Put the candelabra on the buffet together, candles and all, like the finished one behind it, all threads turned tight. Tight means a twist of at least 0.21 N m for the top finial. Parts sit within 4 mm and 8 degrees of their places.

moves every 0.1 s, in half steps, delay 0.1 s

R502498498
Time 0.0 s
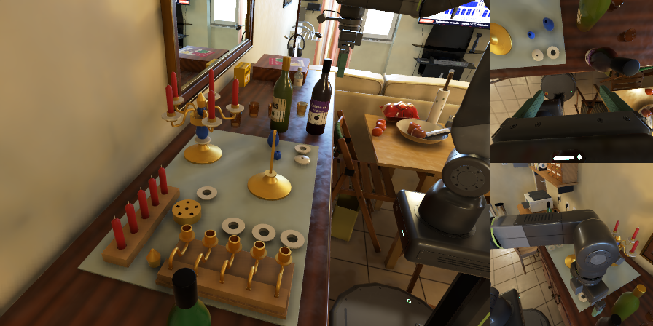C533 R583571503500600500526500597110e643503433

R500494498
R499486496500498500460
R496492490500492498500
R493510483499484494500
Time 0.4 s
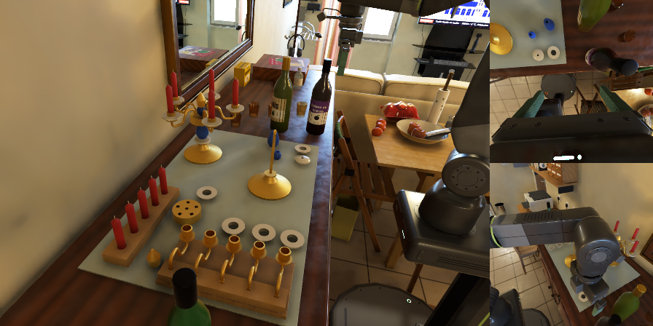C533 R582570502500600500525500597110e643503433

R485536474498472488500
R478558465500460486500
R472574456501452482500
R469584453502446479500
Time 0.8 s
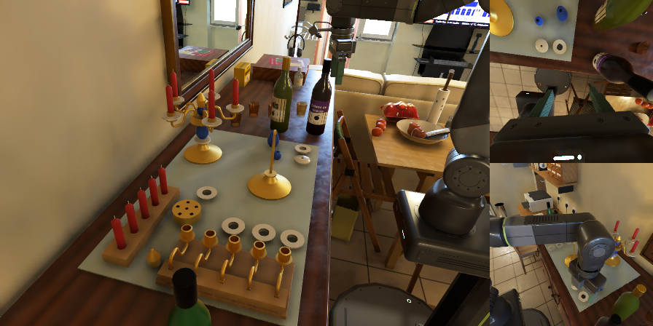C533 R578579496509600500500500600070e639504433

R467588453502444479500
R467588453505444481500
R465586453509444482500
R466586455511444484500
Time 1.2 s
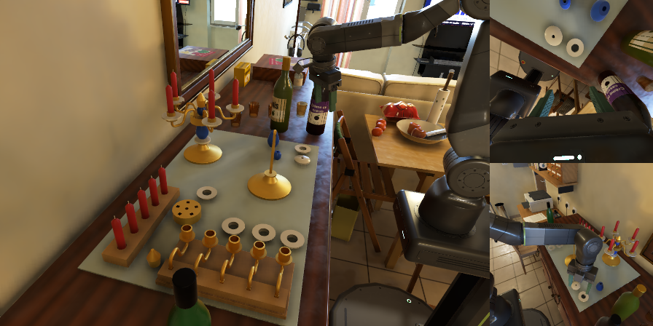C533 R571598486523597510459500591070e629506433

R466586455511444484500
R464586456514444485500
R464582460514448487500
R467574463514452489500
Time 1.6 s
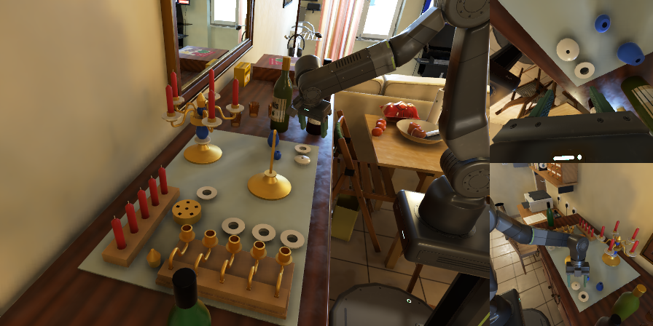C533 R562617477527591531425500566070e617510430

R474558470511460494500
R482540479508472497500
R490524488506482499500
R495514493504490499500
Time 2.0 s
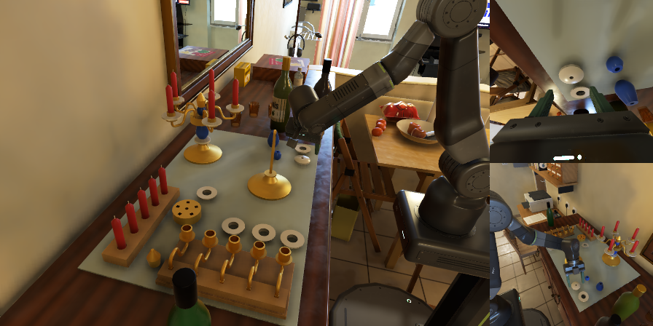C533 R557629471522587544410500544070e608514425

R499506496
hold
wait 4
R504498501
hold
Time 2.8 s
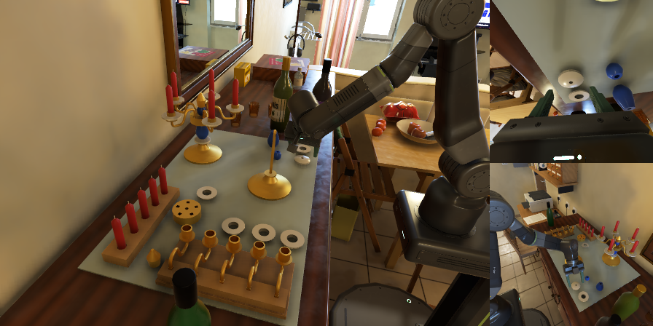C533 R556630470521587546409500541070e606515424

R504498499
hold
R502498500
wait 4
R502510500
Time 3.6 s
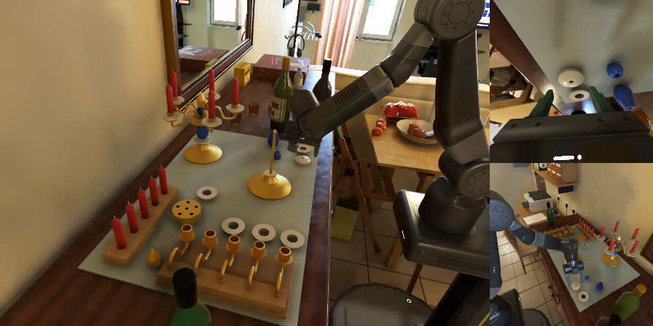C533 R556630471521587546409500541070e606515424

R500522502500498500500
R500530502
R502530502
R502522500
